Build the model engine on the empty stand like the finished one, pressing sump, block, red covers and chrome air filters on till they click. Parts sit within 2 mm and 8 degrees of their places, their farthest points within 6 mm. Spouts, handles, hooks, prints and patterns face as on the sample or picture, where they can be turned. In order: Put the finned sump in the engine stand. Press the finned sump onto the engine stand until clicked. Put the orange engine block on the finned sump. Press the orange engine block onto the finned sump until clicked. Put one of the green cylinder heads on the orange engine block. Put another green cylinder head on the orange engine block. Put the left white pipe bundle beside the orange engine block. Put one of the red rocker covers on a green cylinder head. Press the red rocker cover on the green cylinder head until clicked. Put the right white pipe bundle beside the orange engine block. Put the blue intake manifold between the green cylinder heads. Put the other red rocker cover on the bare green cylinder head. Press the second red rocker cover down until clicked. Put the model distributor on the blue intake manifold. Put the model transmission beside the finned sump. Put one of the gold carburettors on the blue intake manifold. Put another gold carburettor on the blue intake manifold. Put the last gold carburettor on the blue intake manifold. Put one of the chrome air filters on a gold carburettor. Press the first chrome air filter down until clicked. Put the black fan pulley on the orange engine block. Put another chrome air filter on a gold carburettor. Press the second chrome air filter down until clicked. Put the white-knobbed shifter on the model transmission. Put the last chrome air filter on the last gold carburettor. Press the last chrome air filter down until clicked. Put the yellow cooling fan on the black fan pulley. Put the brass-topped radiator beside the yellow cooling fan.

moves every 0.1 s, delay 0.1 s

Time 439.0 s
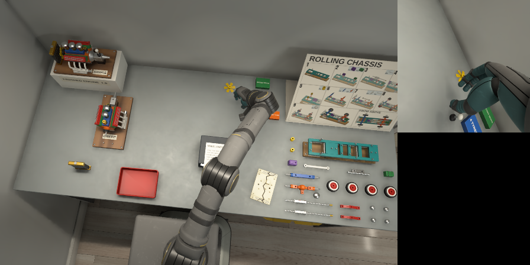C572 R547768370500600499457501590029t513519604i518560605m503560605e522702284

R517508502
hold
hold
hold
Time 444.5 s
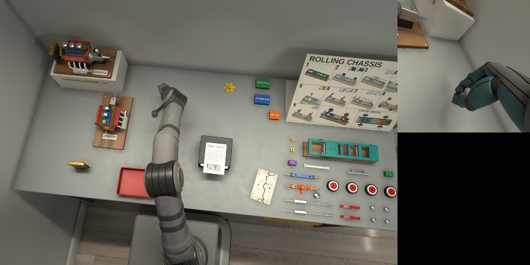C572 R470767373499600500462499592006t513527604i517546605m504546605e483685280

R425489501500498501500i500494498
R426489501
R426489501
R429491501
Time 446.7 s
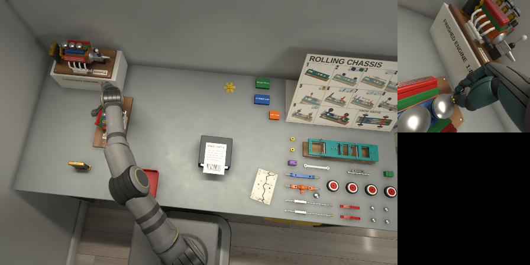C572 R420766373496600502459497591006t513528604i518546606m504546605e460700278

hold
R501503500
hold
hold
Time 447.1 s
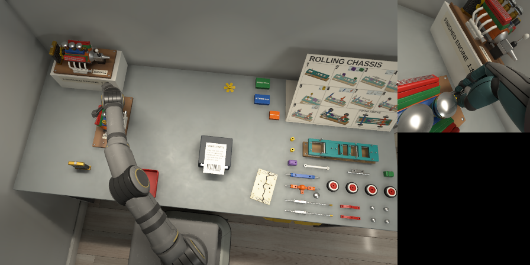C572 R420767373496600502459497591006t513528604i518546606m504546605e460700278

R501501500t501505499i500497499m500498500
R501500500t500499500i500499500m500499500
Ri500501500m500501500
R501499500t500498500i500502500m500502500
R501496500t500498500i500502500m500503500
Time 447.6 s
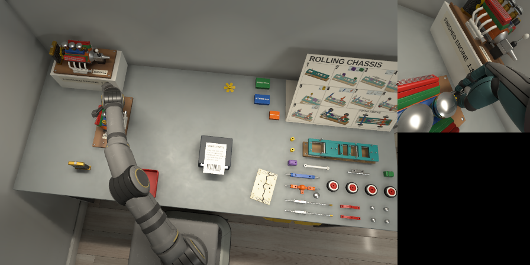C572 R420767373496600502459497591008t513526604i518547606m504547606e460700278

R501490500t500497500i500503500m500503500
R500482501t500492500i500511499m500510499
R500476500t500494500i499510499
R500477500t500497500m500507500
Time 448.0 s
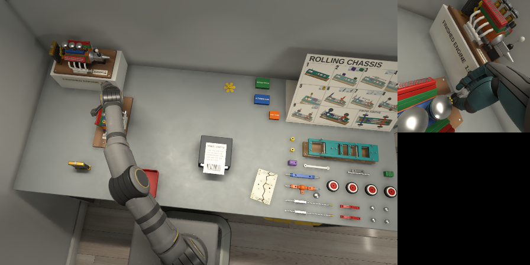C572 R420764373496600502459497591019t513521604i518553606m504554605e460699278

R501480500
R501487500
hold
hold
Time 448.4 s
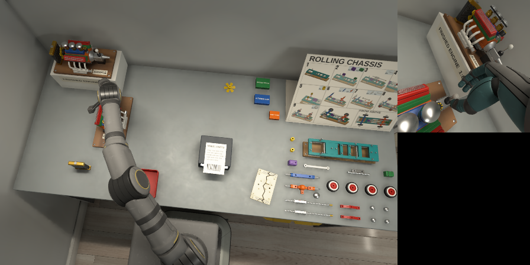C572 R420758373496600502459497591026t513520604i518559605m504558605e461697277

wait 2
R505496498500501500500t500494500i500506500m500506500
R510492496500503500500t500491500i500509500m500510500
R523489490500507500500
R536488483500511500500e501467477
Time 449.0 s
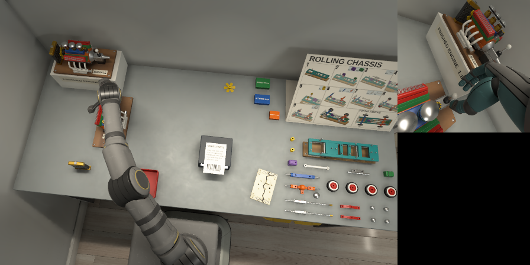C572 R421757373496600502460497592035t513516604i518563605m504563605e461696276

R551492476500514500500e505460471
R561495471499516500500e509460469
R566498469499517500500
R568499468499517500500
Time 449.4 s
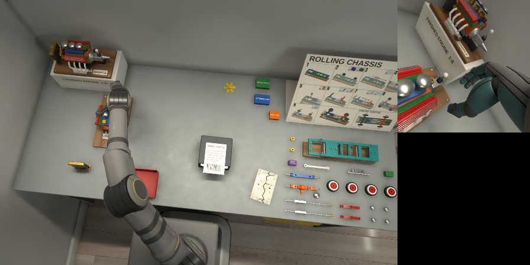C572 R435754367496600503473496596044t513511604i518567605m504568605e462684268

R568500468499518500500
R568500468499518500500
R568500469499518499500
R568500469499517499500
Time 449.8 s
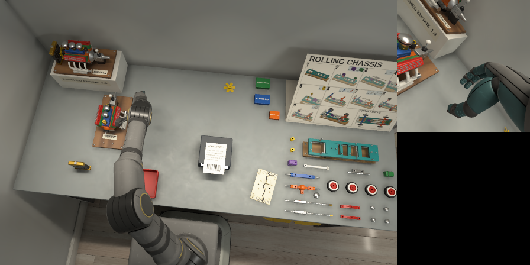C572 R453754358496600503489497599044t513511604i518567605m504568605e468674259

R568499469499518499500
R568500469499518500500
R568500468499518500500
R568500469499517500500
